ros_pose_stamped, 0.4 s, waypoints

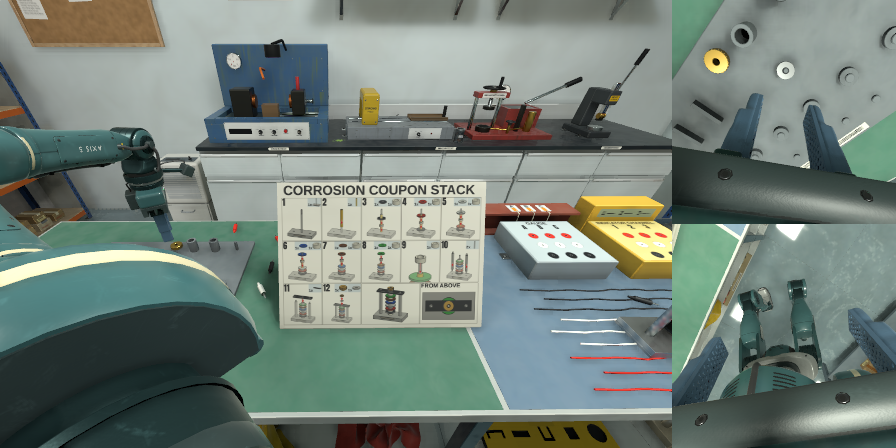R 335 -110 449, 0 0 -100, 0 -100 0, 110. L 193 719 123, -2 -1 -100, -26 -97 1, 38. Base. Head 44 34. Camera 93 62 501, 60 57 -56, 69 -72 0
right_pose: {position: {x: 0.3351, y: -0.1104, z: 0.4493}, orientation: {x: -1.000, y: 0.000, z: 0.000, w: 0.000}}
right_gripper: {position: 0.1100}
left_pose: {position: {x: 0.1933, y: 0.7192, z: 0.1229}, orientation: {x: 0.991, y: -0.132, z: -0.009, w: 0.006}}
left_gripper: {position: 0.0383}
base: {forward: 0.0000, left: 0.0000, turn_left: 0.000}
head: {pan: 0.766, tilt: 0.595}

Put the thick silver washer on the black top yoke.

right_pose: {position: {x: 0.3350, y: -0.1105, z: 0.4494}, orientation: {x: -1.000, y: 0.000, z: 0.000, w: 0.000}}
left_pose: {position: {x: 0.2000, y: 0.7157, z: 0.0288}, orientation: {x: 0.991, y: -0.132, z: -0.008, w: 0.005}}
base: {forward: 0.0001, left: -0.0001, turn_left: 0.000}
